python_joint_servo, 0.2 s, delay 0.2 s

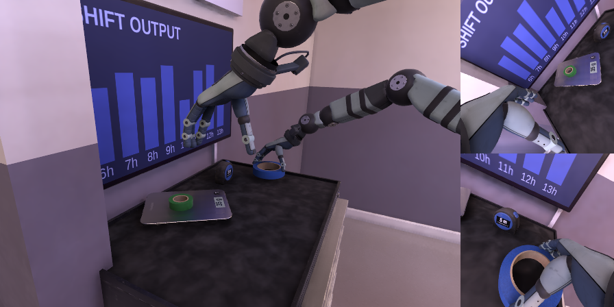R joints 125 36 -3 64 -18 -26 -3, 646 -415 40, 9 41 -91, 97 -23 -1, 81, tips 12 -20 98, 18 95 101, 3 96 102, -11 95 100. L joints 149 10 52 85 58 -24 -16, 556 75 245, 0 0 -100, -100 0 0, 81, tips 13 10 103, 18 -89 104, 3 -89 105, -11 -90 102. Torso joints 745. Camera 352 440 357, 44 -85 -29, -88 -47 2
right.servo_j([2.180, 0.636, -0.058, 1.113, -0.320, -0.448, -0.055])
right.gripper.move(0.081)
right.move_thumb(0.012, -0.020, 0.098)
right.move_index(0.018, 0.095, 0.101)
right.move_middle(0.003, 0.096, 0.102)
right.move_ring(-0.011, 0.095, 0.100)
left.servo_j([2.603, 0.179, 0.907, 1.485, 1.010, -0.425, -0.271])
left.gripper.move(0.081)
left.move_thumb(0.013, 0.010, 0.103)
left.move_index(0.018, -0.089, 0.104)
left.move_middle(0.003, -0.089, 0.105)
left.move_ring(-0.011, -0.090, 0.102)
torso.move(0.745)

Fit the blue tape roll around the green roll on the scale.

right.servo_j([2.370, 0.493, -0.067, 1.370, -0.186, -0.318, 0.054])
right.move_thumb(0.011, -0.006, 0.103)
right.move_index(0.017, 0.086, 0.104)
right.move_middle(0.003, 0.089, 0.104)
right.move_ring(-0.010, 0.090, 0.101)
